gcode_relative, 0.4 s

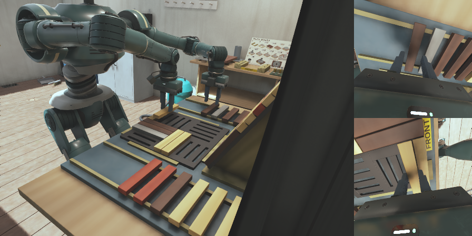R 354 80 74, -1 0 -100, -100 0 1, 27. L 468 277 76, 0 -1 -100, 100 0 0, 42. Base. Camera 827 -626 436, -46 77 -43, 84 54 6

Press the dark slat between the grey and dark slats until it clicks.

T1 G91 G1 X-0.3 Y1.0 Z-11.7 A-0.4 B-0.2 C-0.5 S19.1
T2 G91 G1 X-0.1 Y0.7 Z-11.6
